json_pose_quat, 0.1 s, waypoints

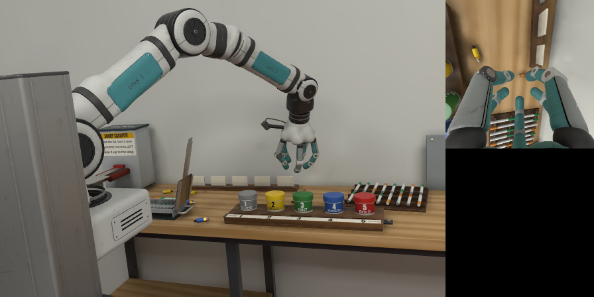R 716 -284 114, 30 19 -94, 63 -77 4, 44, tips 0 -30 147, 28 -9 147, 18 24 146, -18 24 146, -28 -9 146. Base. Camera -590 -599 427, 91 38 -18, 37 -92 -9
{"arm": {"position": [0.716, -0.284, 0.114], "rotation": [0.040, -0.925, -0.335, -0.175], "gripper": 0.044, "thumb": [0.000, -0.030, 0.147], "index": [0.028, -0.009, 0.147], "middle": [0.018, 0.024, 0.146], "ring": [-0.018, 0.024, 0.146], "little": [-0.028, -0.009, 0.146]}, "base": [0.000, 0.000, 0.000]}

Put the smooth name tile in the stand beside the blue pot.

{"arm": {"position": [0.735, -0.267, 0.113], "rotation": [0.037, -0.957, -0.220, -0.185], "gripper": 0.043, "thumb": [0.000, -0.029, 0.146], "middle": [0.018, 0.024, 0.147]}}
